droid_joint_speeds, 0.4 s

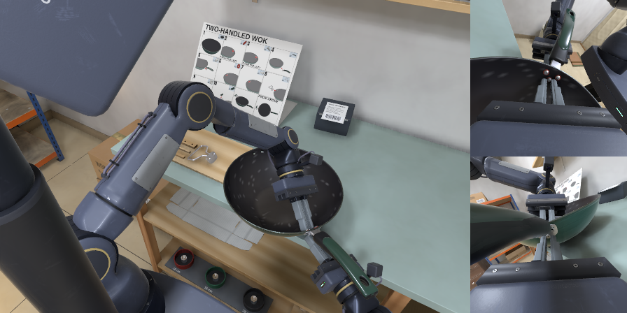R joints 72 71 40 120 63 40 18, 424 -129 55, 54 84 7, 81 -50 -29, 7. L joints -15 67 1 68 32 78 78, 446 -102 69, -57 -62 -54, -82 45 35, 8. Torso joints 527. Base. Camera -70 -199 746, 64 38 -67, 51 -86 0

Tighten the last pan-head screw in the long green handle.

[0.00, 0.00, 0.00, 0.00, 0.00, 0.00, 0.00, 0.96, 0.00, 0.00, 0.00, 0.00, 0.00, 0.00, 0.00, 0.92, 0.000, 0.000, 0.000, 0.000]
